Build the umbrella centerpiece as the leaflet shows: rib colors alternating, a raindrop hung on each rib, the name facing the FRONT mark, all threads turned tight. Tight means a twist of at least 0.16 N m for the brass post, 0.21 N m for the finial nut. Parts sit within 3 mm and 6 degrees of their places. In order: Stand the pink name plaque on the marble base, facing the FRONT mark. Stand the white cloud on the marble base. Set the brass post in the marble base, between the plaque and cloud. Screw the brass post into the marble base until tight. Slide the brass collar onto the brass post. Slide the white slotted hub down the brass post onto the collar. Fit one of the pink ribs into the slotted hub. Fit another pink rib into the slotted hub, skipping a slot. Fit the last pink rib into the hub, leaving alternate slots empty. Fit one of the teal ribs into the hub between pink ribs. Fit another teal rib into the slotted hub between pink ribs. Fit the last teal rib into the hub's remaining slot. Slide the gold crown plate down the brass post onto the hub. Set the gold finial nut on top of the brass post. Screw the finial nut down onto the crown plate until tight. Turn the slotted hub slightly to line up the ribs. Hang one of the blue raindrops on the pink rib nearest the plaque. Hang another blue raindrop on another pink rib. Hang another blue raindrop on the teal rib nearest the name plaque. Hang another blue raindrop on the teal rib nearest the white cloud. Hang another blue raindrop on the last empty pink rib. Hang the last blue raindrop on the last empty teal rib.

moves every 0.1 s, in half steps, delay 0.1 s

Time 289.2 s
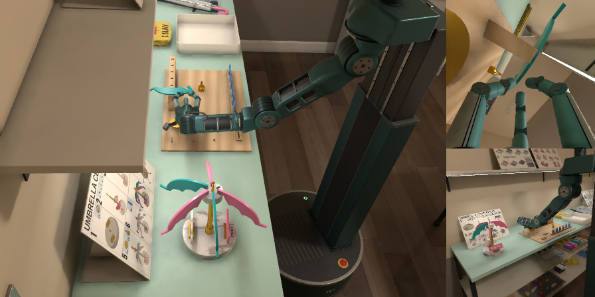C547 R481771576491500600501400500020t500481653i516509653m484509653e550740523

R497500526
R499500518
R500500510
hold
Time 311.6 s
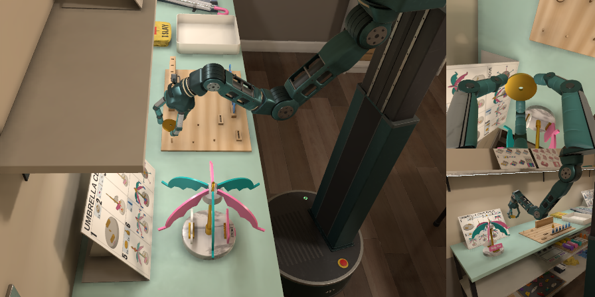C547 R473741501474597497594525478051t500467652i530517652m471517652e560723514

R530446386496486499500
R534448386496488497500
R540450387497488495500
R544454388497488493500
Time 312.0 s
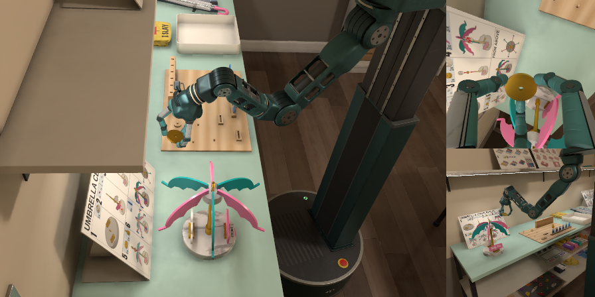C547 R479730478475597493596524486051t500467652i530517652m471517652e559718503

R550458387500486490500
R556460388502488488500
R560464391502488486500
R564468393505488483500
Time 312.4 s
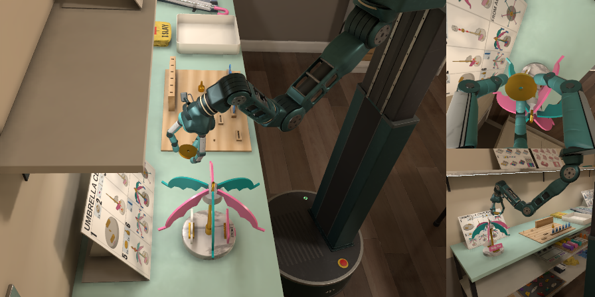C547 R490721454482598491598517495051t500467652i530517652m471517652e558711490

R566476402510490479500
R562482415512492480500
R545498443511494484500
R526510468508496487500
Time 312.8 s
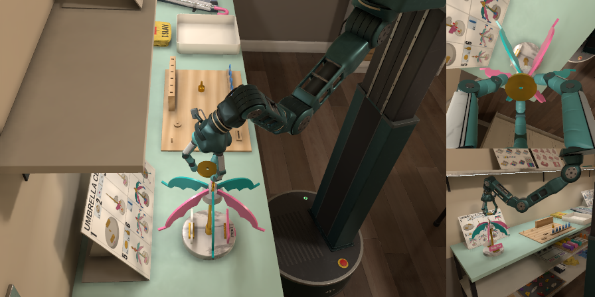C547 R503717436496600497600504502051t500467652i530517652m471517652e560701476

R510512490
hold
hold
R500500502
